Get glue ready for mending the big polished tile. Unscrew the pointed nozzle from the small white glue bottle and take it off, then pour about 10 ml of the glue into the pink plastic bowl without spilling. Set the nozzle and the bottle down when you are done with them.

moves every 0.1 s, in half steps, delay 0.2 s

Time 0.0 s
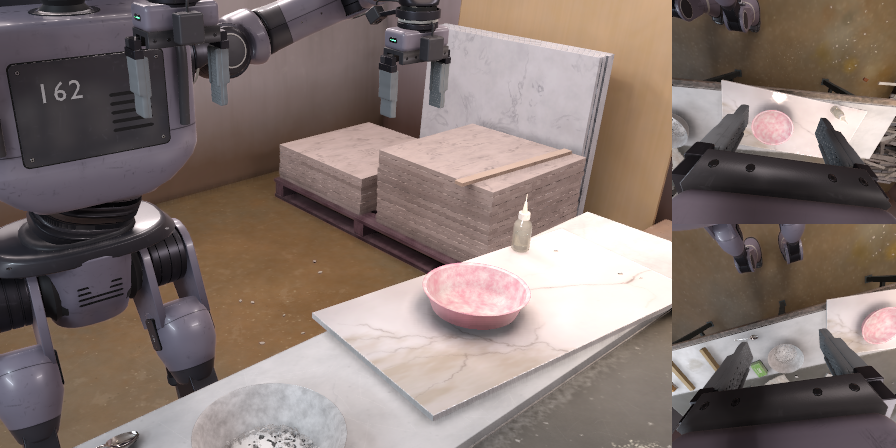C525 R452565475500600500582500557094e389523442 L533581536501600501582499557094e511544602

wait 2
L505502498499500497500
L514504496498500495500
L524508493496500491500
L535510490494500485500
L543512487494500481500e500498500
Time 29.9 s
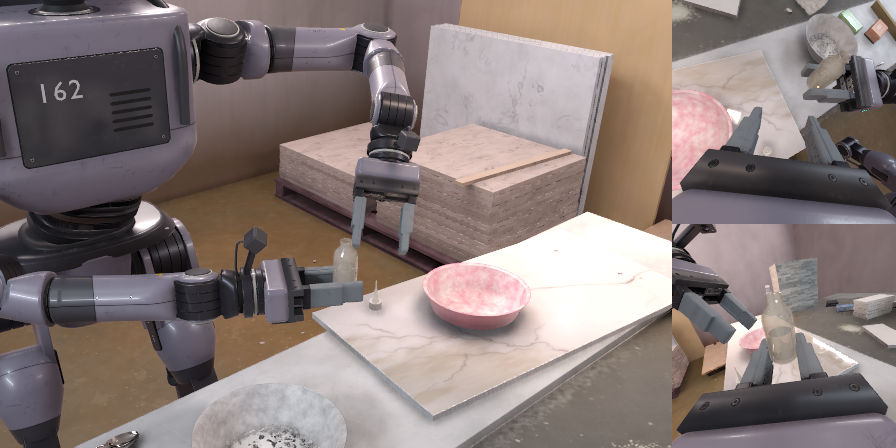C525 R511624468598500517517500402033e384623461 L517617484486570430401487507060e518568594

L488476475464516499500
L480482473463518500500
L474490472463518500500
L467496468464518499500
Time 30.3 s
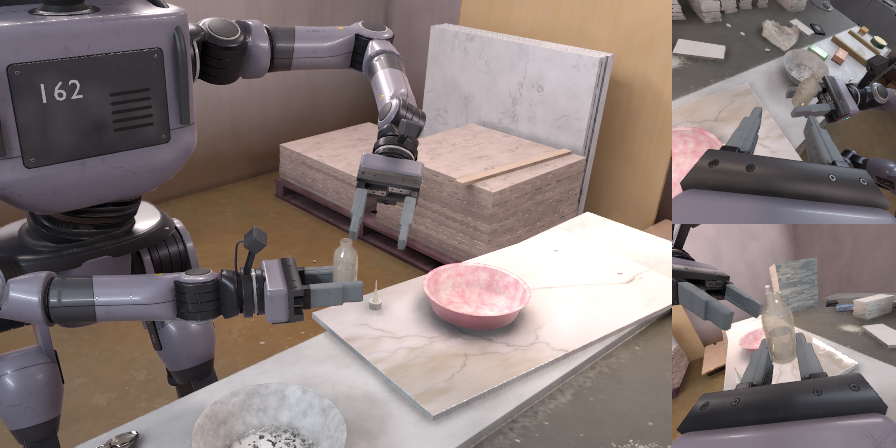C525 R511624468598500517517500402033e384623461 L516612480478553418402491520060e518568595

L468500471469514499500
L472500476475510500500
L483498486484506500500
L492498493492504498500
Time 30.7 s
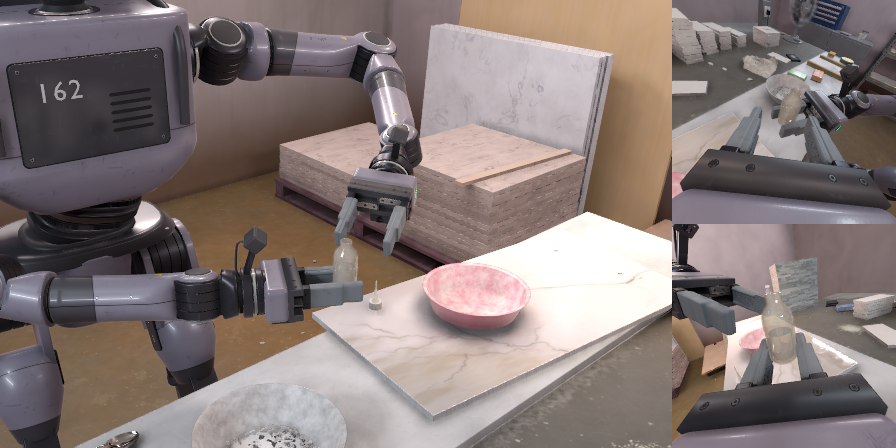C525 R511624468598500517517500402033e384623461 L510611474468532411405497533060e519574592

hold
hold
hold
L495502493500500500487
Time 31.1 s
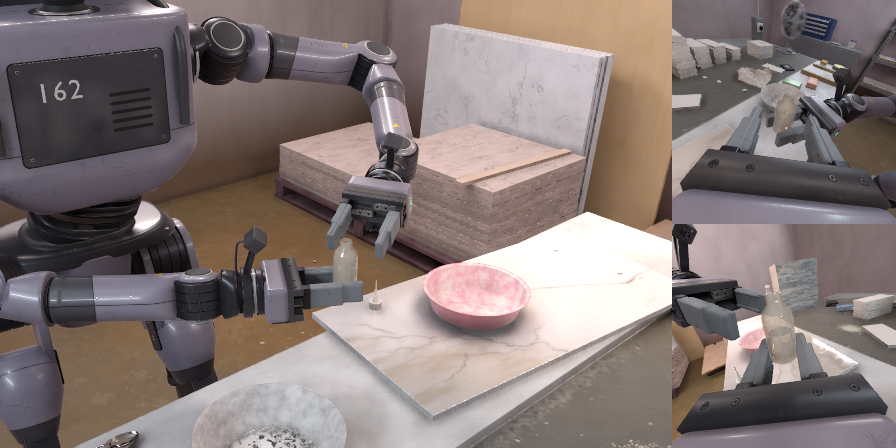C525 R511624468598500517517500402033e384623461 L508611472466525409406500535060e519577591

L491504484
L488508475
L488510473502500501500
L486508472
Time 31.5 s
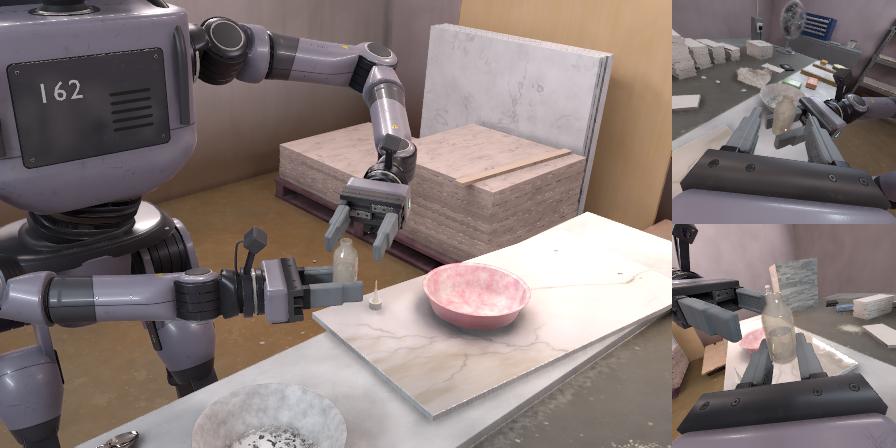C525 R511624468598500517517500402033e384623461 L507611470466525409407500535060e520579588

L488508473
L488508475
L490506481e507498479
L495502488e505496487
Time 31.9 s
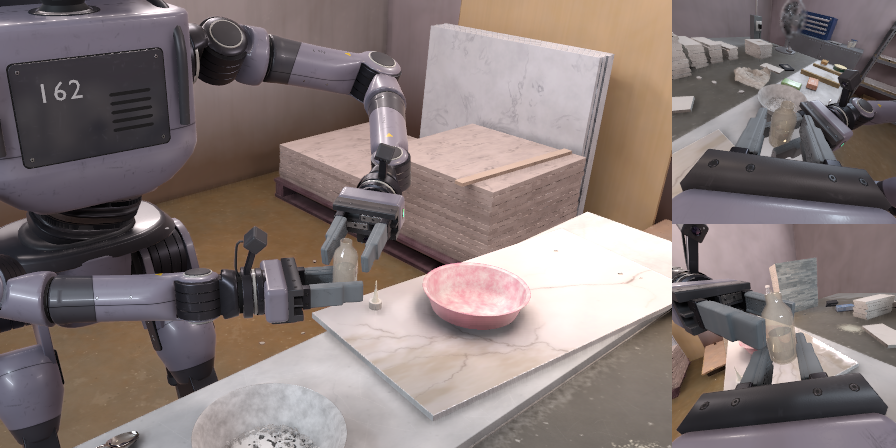C525 R511624468598500517517500402033e384623461 L504613464466526410407500536047e521582583

hold
hold
L502500501500500500482
hold
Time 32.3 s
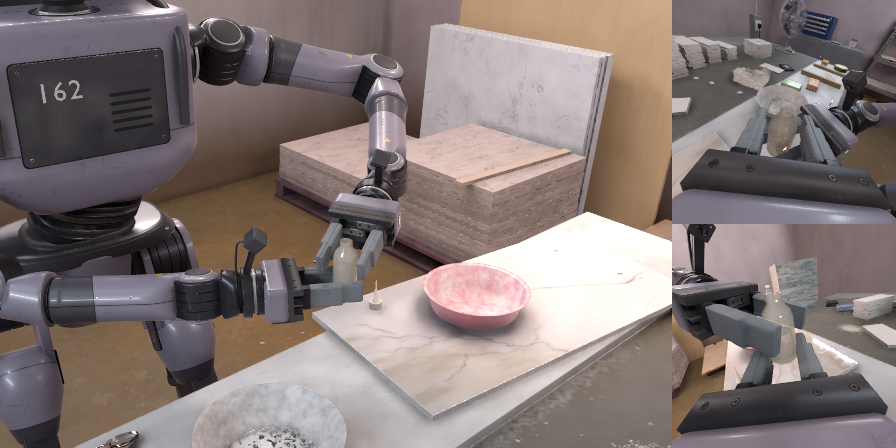C525 R511624468598500517517500402033e384623461 L503614462466526410407500536047e521581581

hold
hold
hold
hold
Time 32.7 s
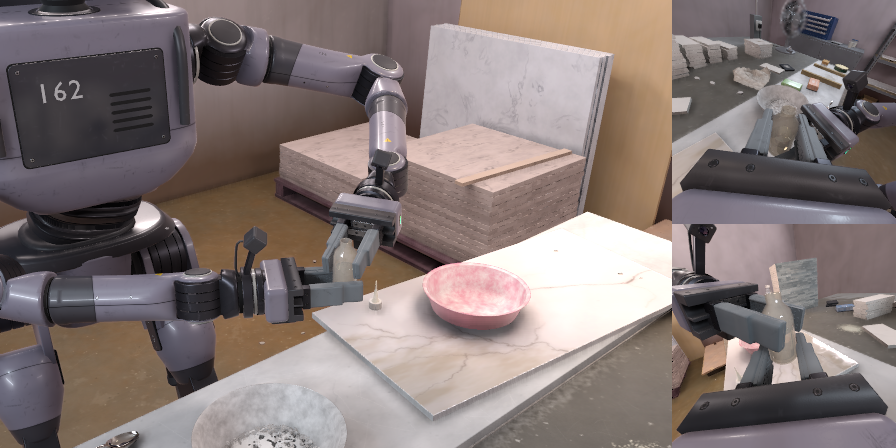C525 R511624468598500517517500402033e384623461 L503614462466526410406500535033e521581581

R500500500500500500531
hold
hold
hold
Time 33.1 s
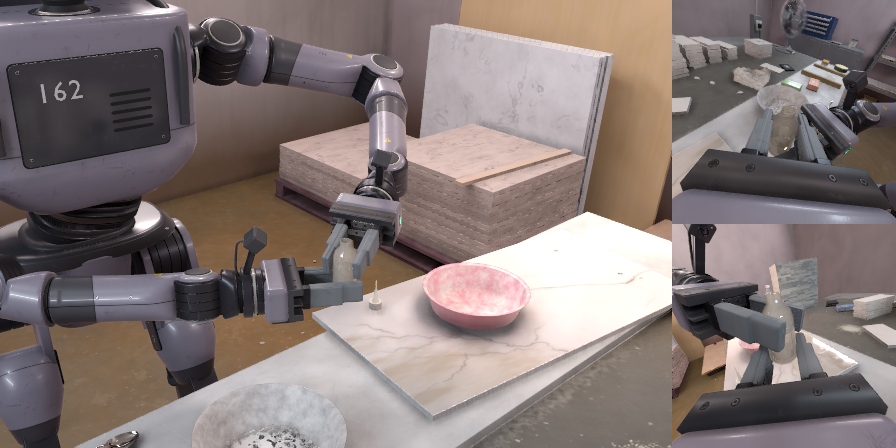C525 R510624468598500517517500402033e384623461 L503614462466526410406500535032e521581581

hold
hold
hold
hold
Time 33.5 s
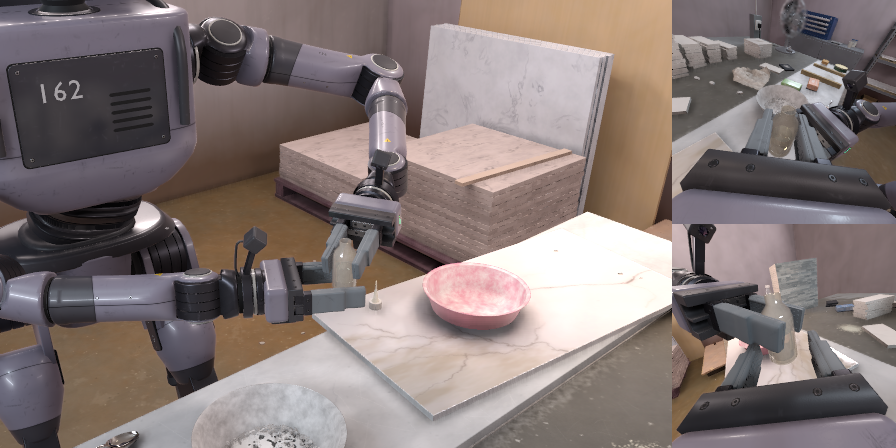C525 R510624468598500517517500402064e384623461 L503614462466526410407500536032e521581581

R489500499 L506492501
R469500494 L514482503
R445500488 L527476508505498498500
R430498486 L541478513511496497500
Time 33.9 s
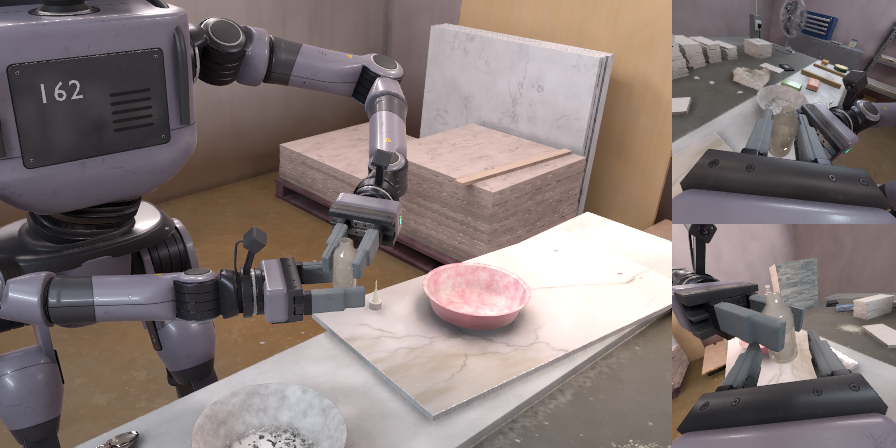C525 R509624468599500517517500401064e381623458 L504613462466526410407500535032e521580582

R429498488 L553490520518492496500
R439500491 L560508528526490494500
R457500495 L566520534530488491500
R479498497e481498489 L570530539534486492500
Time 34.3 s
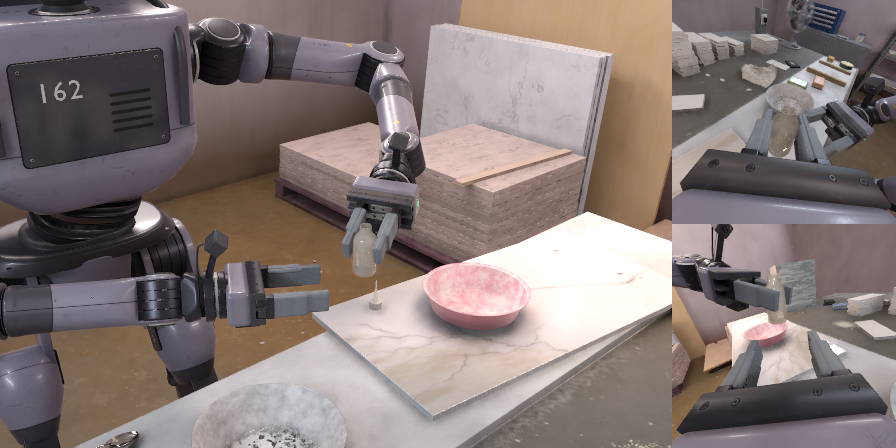C525 R495625465599500517517500401064e368620444 L513610466470535411405498532033e522573584

Re494506506 L569534540536484492500
L572534540534484492500
L569532540534484492500
L567532539535484490500
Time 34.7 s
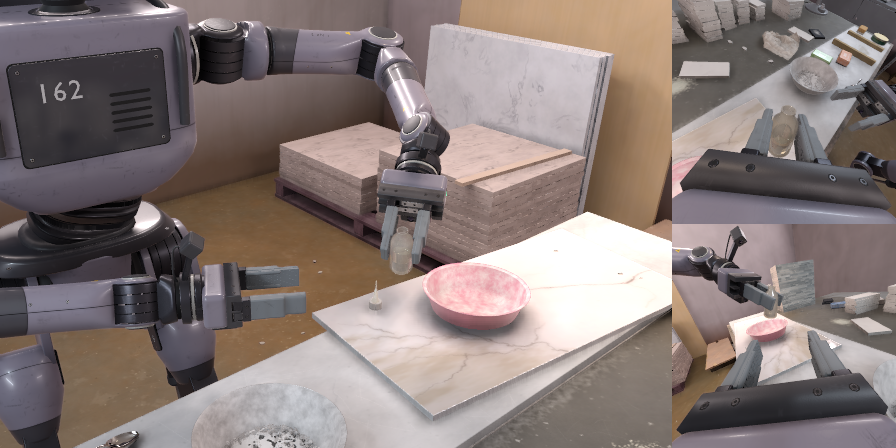C525 R491624465598500517517500402064e366619442 L528616474481557420402498521033e522568586

L569530540535484490500
L568530542534484492500
L566530541534486492500
L563528539533486491500
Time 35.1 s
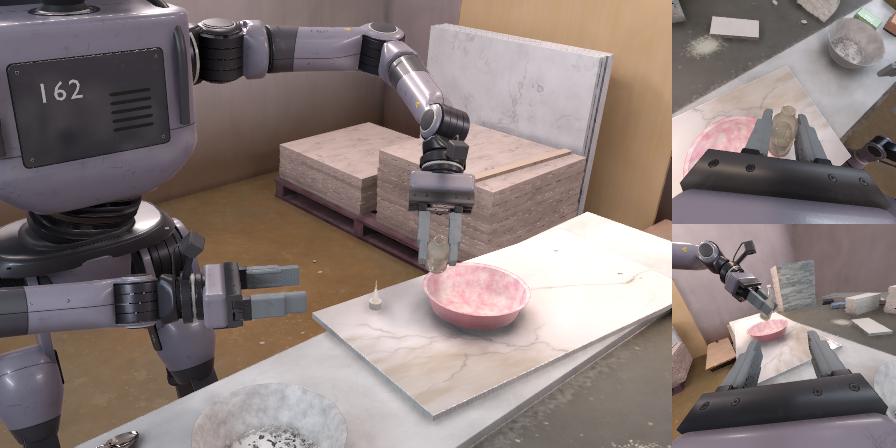C525 R491624465598500517517500402064e366619443 L542623482494576436400501510033e523567584

L554524534529488493500
L544518529523490495500e507492479
L529510518516494495500e504492484
L512504507e501496494
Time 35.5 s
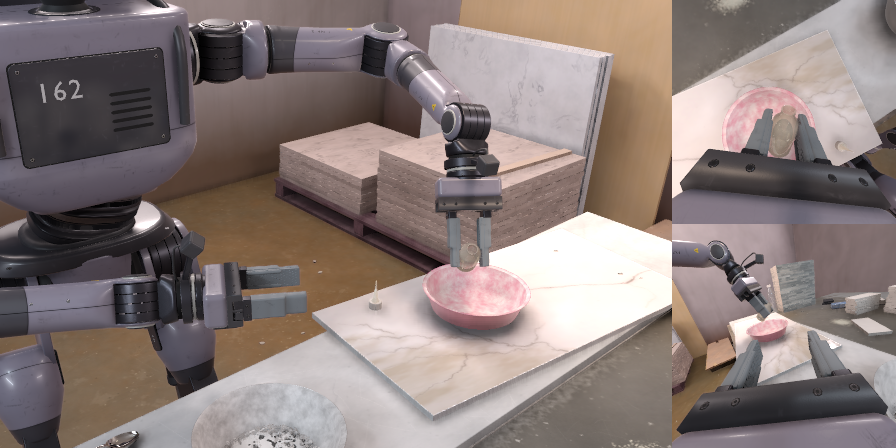C525 R491624465598500517517500402064e366619442 L555628490504589454400505501033e524566579

hold
hold
hold
L501508503507500499500
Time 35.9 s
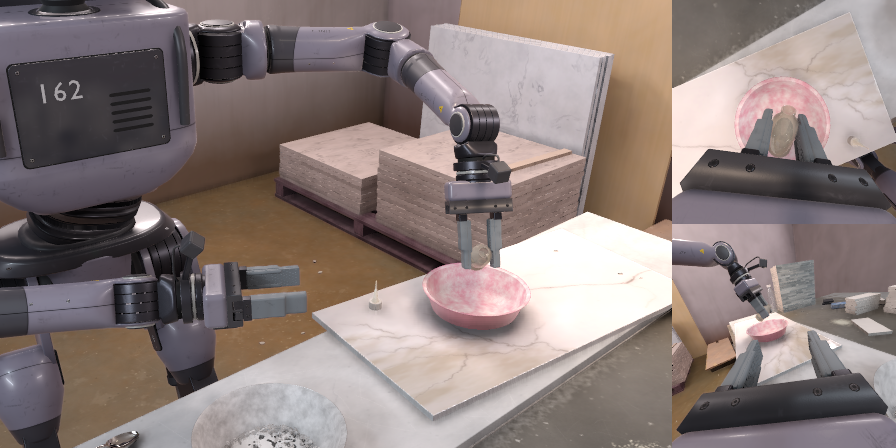C525 R491624465598500517517500402064e366619442 L558630491506591459400507499033e524565578

L502516505516500500500
L501526507525500500500
L500532509532500499500
L500536512536500497500
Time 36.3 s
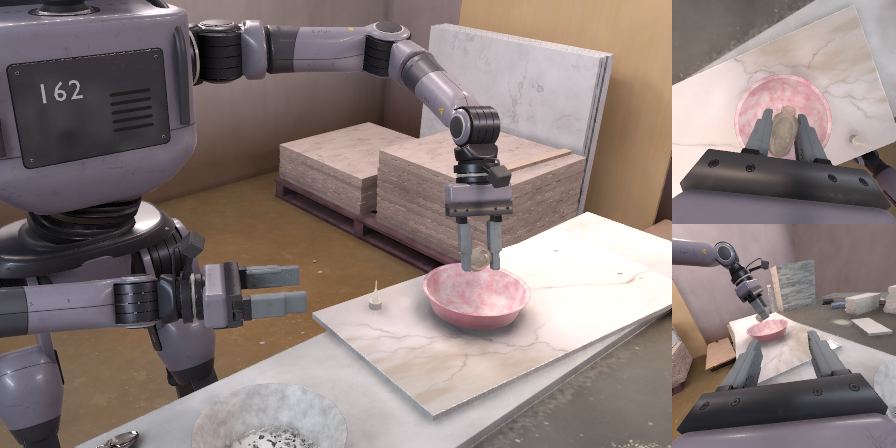C525 R491624465598500517517500402064e366619442 L558632492507594466400507500033e525565573

L503534511538498498500
L502534513538498498500
L501532510535500499500
L501528510532500499500
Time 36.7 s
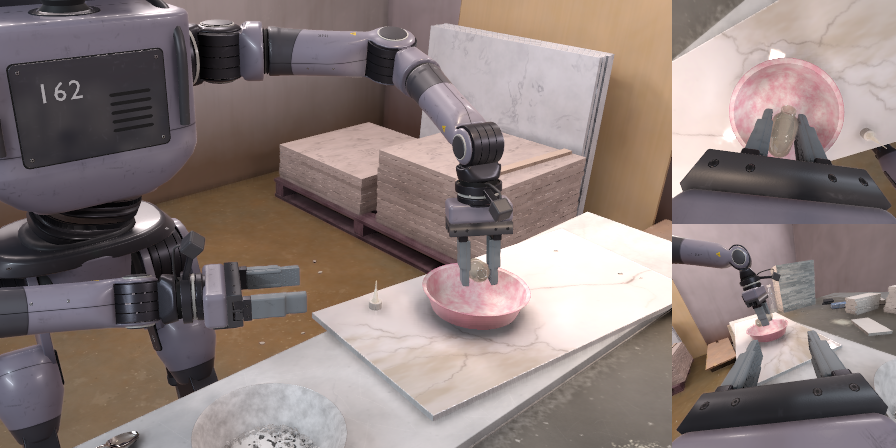C525 R491624465598500517517500402064e366619442 L558639494508599492400508501033e526566560

L501520507528500499500
L500512504522500498500
L498506504517500498500
L498504504514500499500
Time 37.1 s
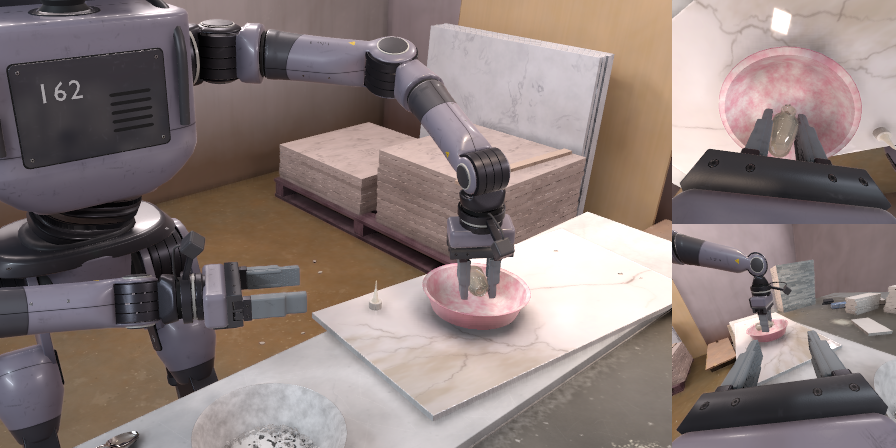C525 R491625465598500517517500402064e366619442 L559645496508599512400508502033e525568551

L501502503513500501500
L500502500512500500500
L500500500509500500500
hold
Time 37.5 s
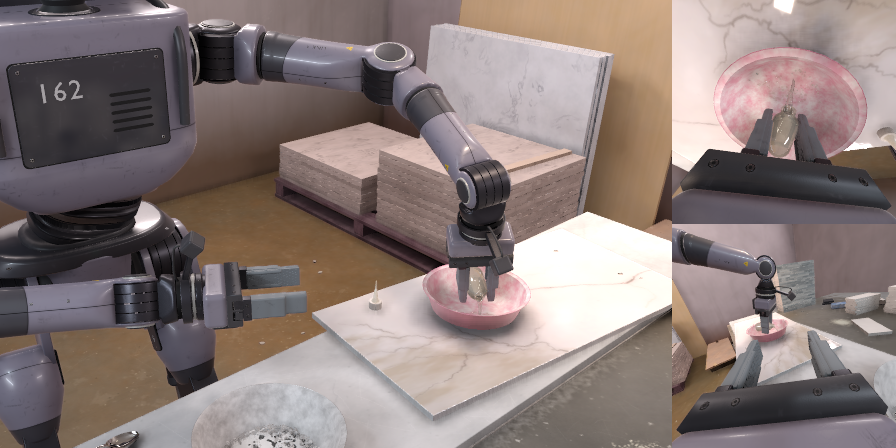C525 R491624465598500517517500402064e366619442 L559646497509596525400508503032e523569543

L500500500503500499500
hold
hold
hold
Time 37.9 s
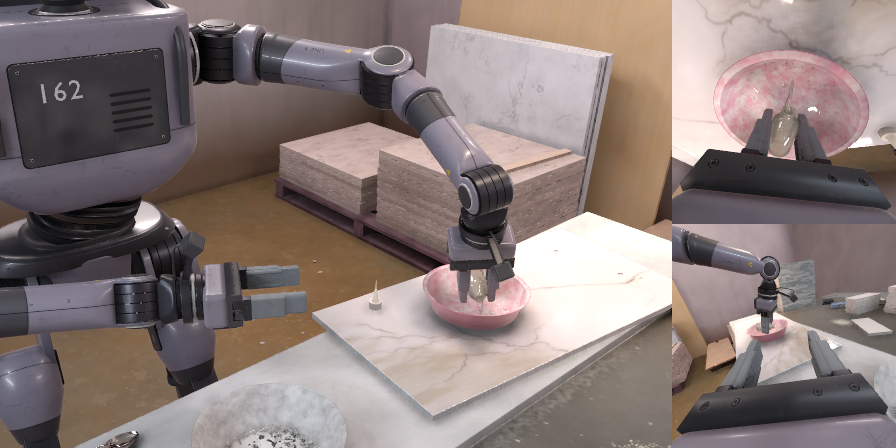C525 R491624465598500517517500402064e366619442 L559646497509596528400509504032e523570542

hold
hold
hold
hold
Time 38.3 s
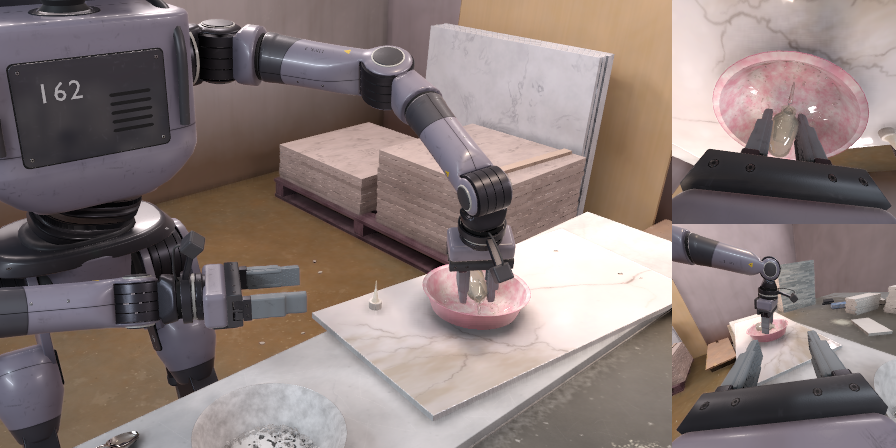C525 R491624465598500517517500402064e366619442 L559646497510595528400509504032e523570542

hold
hold
hold
L500500500497500501500
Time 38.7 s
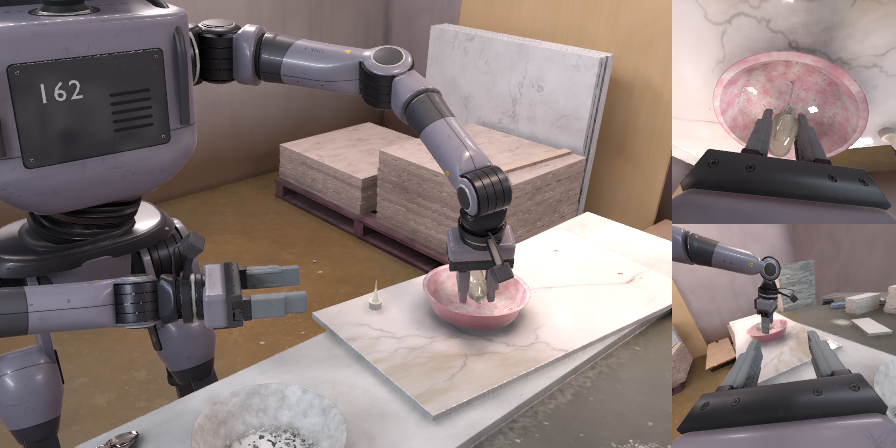C525 R491624465598500517517500402064e366619442 L559646497510595528400509504032e523570542

L500498500495500502500
L500498500488500500500
L499496497479500500500
L500492496472500501500
